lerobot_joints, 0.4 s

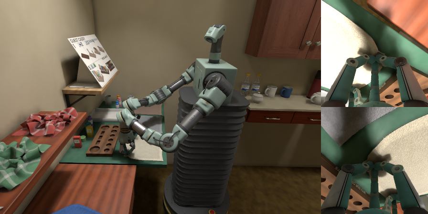R joints 52 -7 -57 63 82 -124 -23, 518 70 815, 0 0 -100, -51 86 0, 1, tips 0 -12 144, 6 3 142, -6 3 142. L joints 40 24 -36 87 93 -137 -35, 522 219 815, 0 0 -100, 50 87 0, 0, tips 0 11 144, 5 -2 142, -5 -2 141. Torso joints 410. Base. Camera 350 1054 1511, -2 -90 -43, -100 0 4
{"right_j1.pos": 52.4, "right_j2.pos": -7.4, "right_j3.pos": -56.6, "right_j4.pos": 63.0, "right_j5.pos": 82.1, "right_j6.pos": -124.1, "right_j7.pos": -23.3, "right_grip.pos": 1, "right_thumb_x.pos": 0.0, "right_thumb_y.pos": -11.9, "right_thumb_z.pos": 143.9, "right_index_x.pos": 6.3, "right_index_y.pos": 3.3, "right_index_z.pos": 142.1, "right_middle_x.pos": -5.5, "right_middle_y.pos": 3.5, "right_middle_z.pos": 142.0, "left_j1.pos": 40.3, "left_j2.pos": 24.1, "left_j3.pos": -36.3, "left_j4.pos": 87.3, "left_j5.pos": 93.4, "left_j6.pos": -137.4, "left_j7.pos": -34.6, "left_grip.pos": 0, "left_thumb_x.pos": 0.0, "left_thumb_y.pos": 11.3, "left_thumb_z.pos": 143.9, "left_index_x.pos": 5.4, "left_index_y.pos": -2.1, "left_index_z.pos": 141.9, "left_middle_x.pos": -4.8, "left_middle_y.pos": -1.7, "left_middle_z.pos": 141.5, "t1.pos": 410.5, "forward.pos": 0.0, "left.pos": 0.0, "turn_left.pos": 0.0}

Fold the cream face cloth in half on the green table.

{"right_j1.pos": 53.5, "right_j2.pos": -5.4, "right_j3.pos": -57.2, "right_j4.pos": 72.0, "right_j5.pos": 92.0, "right_j6.pos": -133.9, "right_j7.pos": -11.3, "right_grip.pos": 5, "right_thumb_x.pos": 0.0, "right_thumb_y.pos": 5.4, "right_thumb_z.pos": 133.9, "right_index_x.pos": -12.5, "right_index_y.pos": -7.1, "right_index_z.pos": 127.9, "right_middle_x.pos": 12.0, "right_middle_y.pos": -6.9, "right_middle_z.pos": 127.9, "left_j1.pos": 43.3, "left_j2.pos": 28.8, "left_j3.pos": -40.7, "left_j4.pos": 94.7, "left_j5.pos": 104.7, "left_j6.pos": -141.5, "left_j7.pos": -24.6, "left_grip.pos": 7, "left_thumb_x.pos": 0.0, "left_thumb_y.pos": -5.7, "left_thumb_z.pos": 134.0, "left_index_x.pos": -14.2, "left_index_y.pos": 8.1, "left_index_z.pos": 127.2, "left_middle_x.pos": 14.2, "left_middle_y.pos": 8.2, "left_middle_z.pos": 127.6, "t1.pos": 410.5, "forward.pos": 0.0, "left.pos": 0.1, "turn_left.pos": 0.0}
